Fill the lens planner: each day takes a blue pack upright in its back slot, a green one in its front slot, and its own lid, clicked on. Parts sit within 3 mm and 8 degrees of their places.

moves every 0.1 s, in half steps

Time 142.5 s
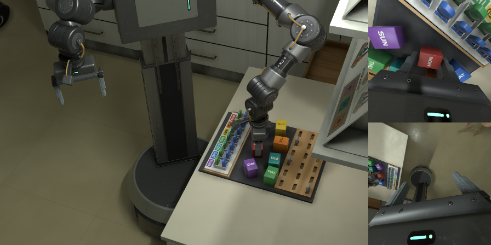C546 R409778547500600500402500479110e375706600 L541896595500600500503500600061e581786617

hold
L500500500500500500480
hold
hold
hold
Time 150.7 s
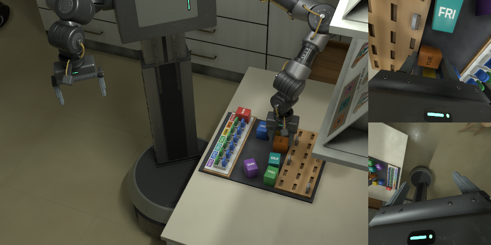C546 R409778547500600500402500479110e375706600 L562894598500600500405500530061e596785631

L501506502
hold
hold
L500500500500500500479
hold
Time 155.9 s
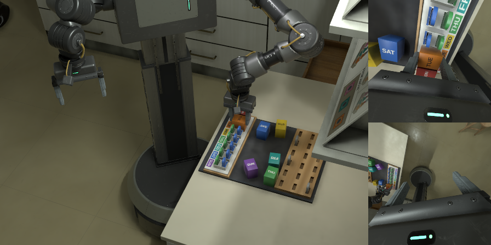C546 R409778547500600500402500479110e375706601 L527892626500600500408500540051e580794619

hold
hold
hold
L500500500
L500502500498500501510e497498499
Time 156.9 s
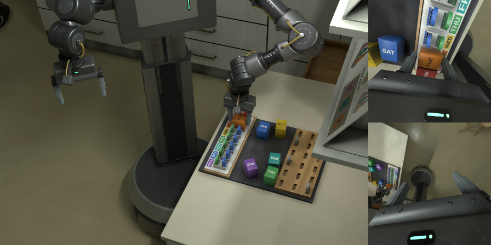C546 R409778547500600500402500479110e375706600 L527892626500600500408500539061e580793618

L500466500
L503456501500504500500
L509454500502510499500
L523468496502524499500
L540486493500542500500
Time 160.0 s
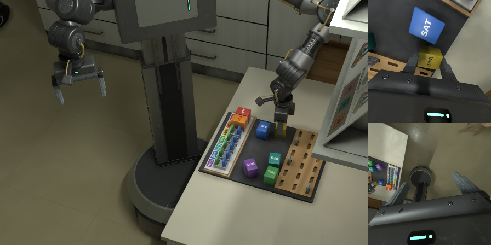C546 R409778547500600500402500479110e375706601 L565896618500600500523500597051e605787643

hold
hold
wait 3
L500482500
L500462500
L498442501
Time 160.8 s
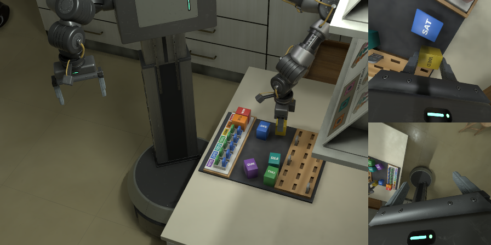C546 R409778547500600500402500479110e375706601 L565890618500600500523500597051e606784643

L498430501500502500500e510452506
L491440500500512500500e502456496
L478460501500526500500
L458480499502548499500
L442492496502566499500
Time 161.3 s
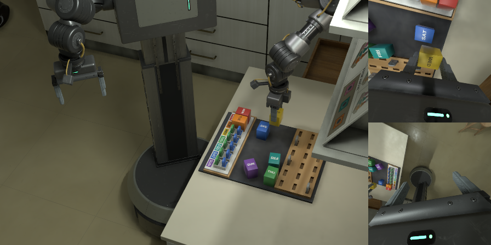C546 R409778547500600500402500479110e375706600 L558878618501600500549500587051e606776641

L434500496500578500500
L427500498501584502500
L426500499501586502500e445502439
L427500498500586500500e439500438
L427500498500586500500e439500441
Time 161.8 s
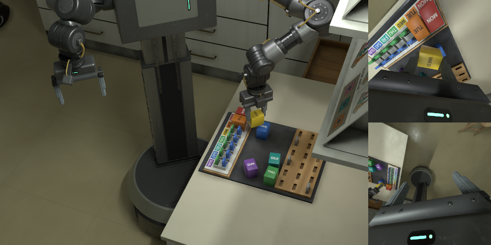C546 R409778547500600500402500479110e375706600 L539879617500600500597500526051e592777625

L427500498500586500500
L432498497500580500500
L440500500501570502500
L458504499501550502500
L475506500498530501500
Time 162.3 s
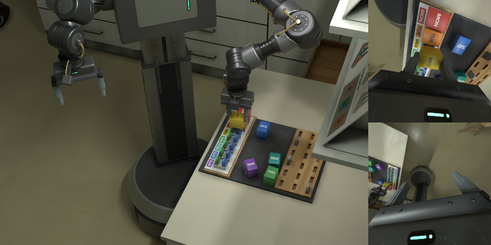C546 R408778547500600500402500479110e375706601 L523879617500600500593500464051e576778613

L488504500498514501500
hold
L500500500
L500500500500500500500
hold
L500502500
L501510497505500502500
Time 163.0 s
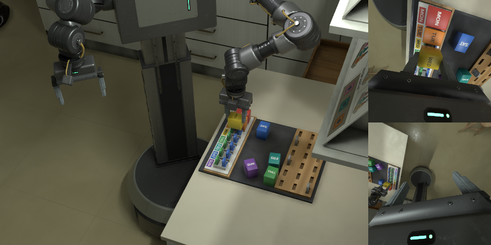C546 R409778547500600500402500479110e375706601 L523880617500600500592500461051e575779612

L502522495511500503500
L502532495513500502500
L502538496510500501500
L502530499505500502500
L500516500
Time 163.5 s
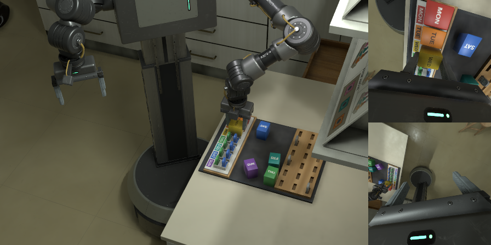C546 R409778547500600500402500479110e375706601 L523888615498600509592505461051e575785613

L497506506
L496502509e494500497
L498504505e494498497
L498506504497500499500
L497512502490500499500
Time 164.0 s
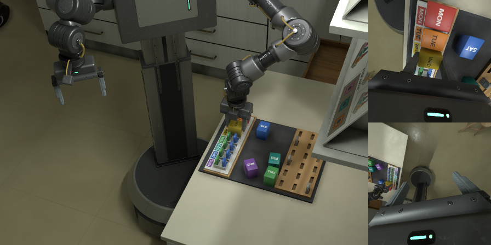C546 R409778547500600500402500479110e375706600 L523889616499600507592504461051e574786613

L498520501486500499500
L499524503488500500500
L500522500496500500500
hold
hold
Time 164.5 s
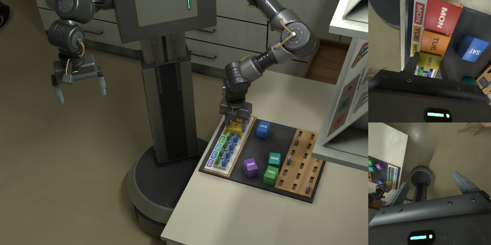C546 R409778548500600500402500479110e375706600 L523893617500600499592499461051e574789613

L499512498
hold
hold
L499504498
L499496498
L499494498
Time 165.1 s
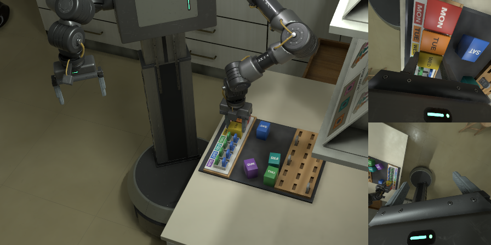C546 R409778547500600500402500479110e375706600 L523893617500600500592500461051e574789613

hold
hold
hold
hold
L500500500
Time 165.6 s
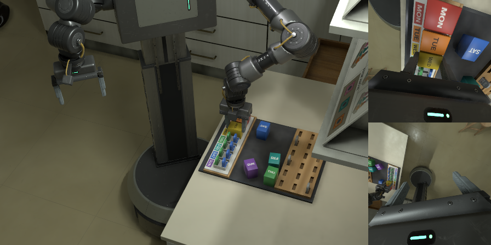C546 R409778547500600500402500479110e375706600 L523892617500600500592500461051e574789613

L500502500500500500510
L498502501
hold
hold
L500498500
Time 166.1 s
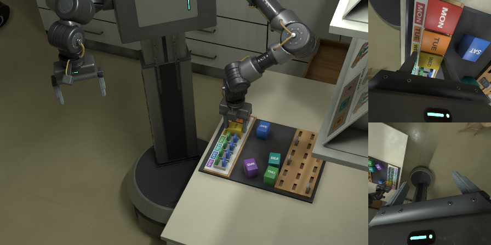C546 R408778547500600500402500479110e375706600 L522893617500600500592500461061e573789613

L502482499
L502466499
L502456499500498500500
L503454494500494500500
L511468475500480500500
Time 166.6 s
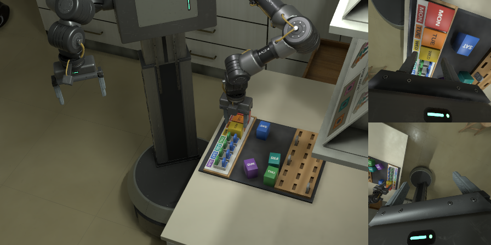C546 R409778547500600500402500479110e375706600 L523884616500600500593500463061e575782613

L523486455500464500495
L532496436500448500500
L540498420500436500500e519486510
L544500411500430500500e513488506
L543500409500430500500
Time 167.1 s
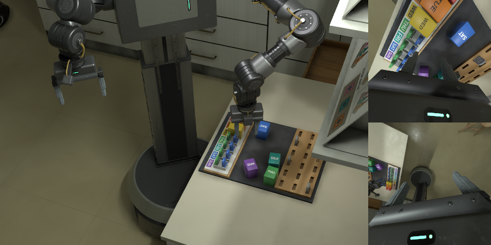C546 R409778547500600500402500479110e375706600 L532882598500600500599500512056e579779615

L541500410500428500500
L542500412500428500500
L544500411499430498500
L543504414499432498500
L538516421497438499500
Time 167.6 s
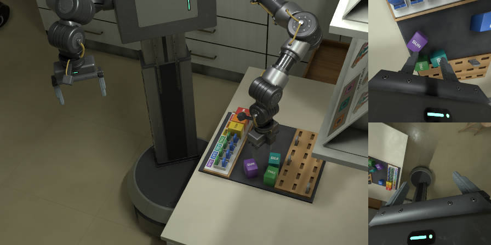C546 R409778547500600500402500479110e375706601 L544882573500600501570500571056e577781613

L532528431497446499500
L523530452499462498500
L514526472499476498500
L505516488
L501504497
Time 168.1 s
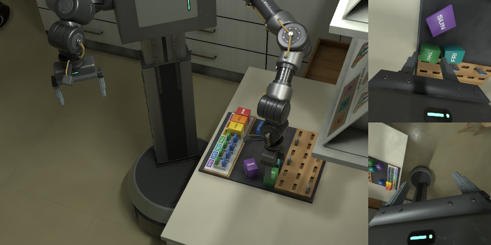C546 R409778547500600500402500479110e375706600 L549889562500600500543500590056e569788611

hold
L500500500500500500500
L500500500
hold
hold
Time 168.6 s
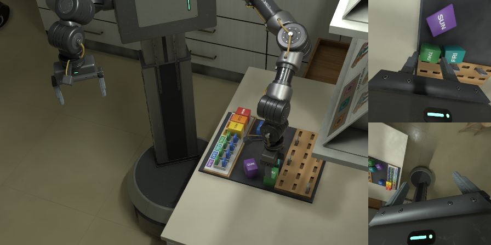C546 R409778547500600500402500479110e375706600 L549889562500600500544500590056e569788610

L495500503
L491500505500498500500
L490500506500496500500
L491500505
hold
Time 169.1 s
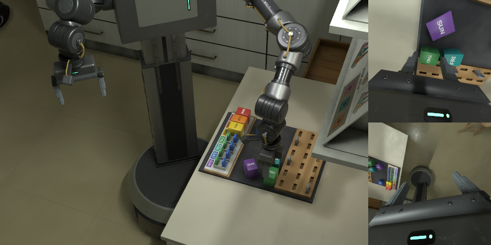C546 R409778547500600500402500479110e375706600 L547889563500600500542500591056e569788611

hold
hold
L510500494500502500500
L519502489
L519504489498502501500
L515508494
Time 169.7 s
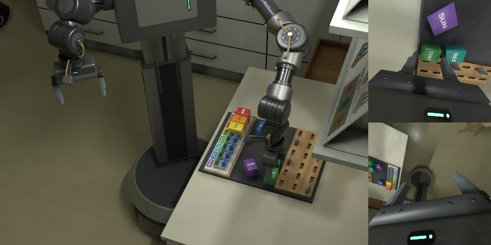C546 R409778547500600500402500479110e375706600 L550889561500600500543500590056e569789611

L510514497
L503518498
L498518501
L497516502
L497514502
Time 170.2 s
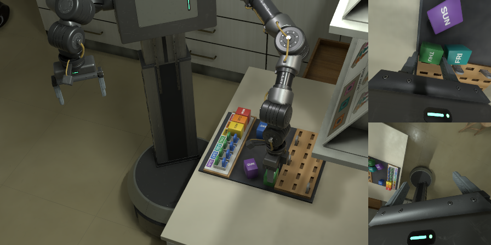C546 R409778547500600500402500479110e375706600 L551894561500600500543500590056e567792611

L495514503
hold
hold
hold
L500500500500500500484
hold
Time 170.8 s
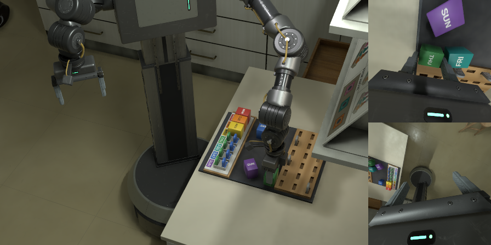C546 R409778547500600500402500479110e375706600 L551895561500600499543501590056e567793611

hold
hold
hold
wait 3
L499482503
L499462503
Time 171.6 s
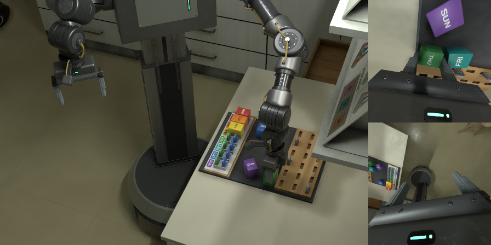C546 R409778547500600500402500479110e375706600 L550894561500600499543500590051e567792611

L500440500e519454496
L498430501
L497438506502506499500
L491458512502512499500
L481480527501526502500
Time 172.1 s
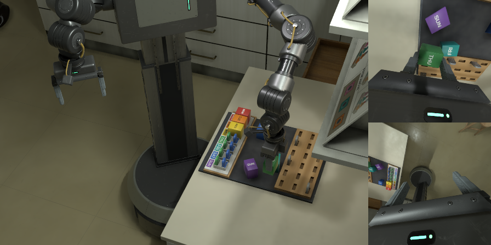C546 R409778547500600500402500479110e375706601 L549879563501600500547500588051e573781611

L471492542501542502500
L459498558500556500500
L452500569500566500500
L449500573500570500500
L449500573502570499500e499486498
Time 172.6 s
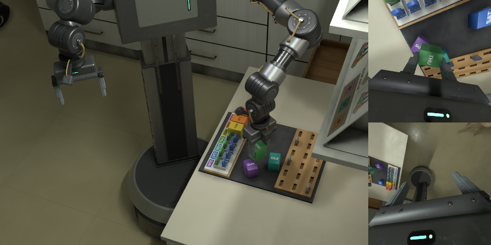C546 R409778547500600500402500479110e375706600 L538878578500600499586500552051e577778613

L449500573502570499500e492486493
L446500572501570502500
L448500571501568502500
L450500570503566501500
L456500564502560499500
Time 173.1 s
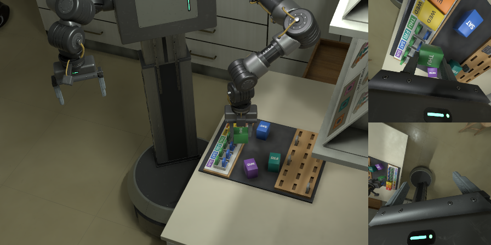C546 R409778547500600500402500479110e375706601 L524878597500600500599500489051e574776611

L465500552500550500500
L474504535500534500500
L484508521501520502500
L494506510
L499502503500502500500
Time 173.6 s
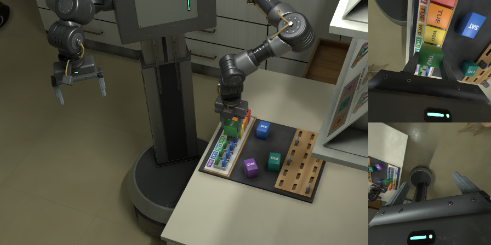C546 R408778547500600500402500479110e375706601 L518879606500600500592500461051e570778609

hold
hold
L500510496505500502500
L501522493510500501500
L502534492511500503500e493518499
